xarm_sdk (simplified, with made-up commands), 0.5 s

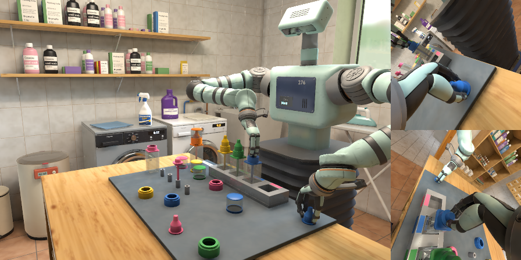R 321 42 1016, 1 0 -100, 49 87 0, 15, tips 13 25 104, 18 55 106, 3 51 104. L 323 288 890, 0 0 -100, 25 97 0, 25, tips 12 -19 105, 18 -57 106, 3 -56 106. Base. Camera 979 761 1284, -50 -84 -19, -86 51 0
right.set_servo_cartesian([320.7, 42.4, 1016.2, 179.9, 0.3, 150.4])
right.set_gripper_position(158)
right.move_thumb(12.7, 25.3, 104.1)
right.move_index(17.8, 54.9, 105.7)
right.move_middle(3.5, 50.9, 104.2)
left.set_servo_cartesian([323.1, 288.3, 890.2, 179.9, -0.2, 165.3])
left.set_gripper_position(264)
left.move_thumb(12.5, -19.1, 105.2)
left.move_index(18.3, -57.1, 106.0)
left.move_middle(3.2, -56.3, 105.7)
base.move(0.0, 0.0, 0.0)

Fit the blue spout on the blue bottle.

right.set_servo_cartesian([323.9, 37.7, 1039.1, 179.9, 0.4, 150.4])
right.set_gripper_position(308)
right.move_thumb(13.4, 18.0, 104.2)
right.move_index(17.7, 62.2, 105.8)
right.move_middle(3.4, 59.0, 105.1)
left.set_servo_cartesian([323.2, 257.1, 950.4, 180.0, -0.2, 163.4])
left.set_gripper_position(88)
left.move_thumb(14.1, -34.7, 101.3)
left.move_index(16.9, -46.6, 102.7)
left.move_middle(3.2, -52.3, 104.0)
base.move(-0.1, -0.1, 0.0)
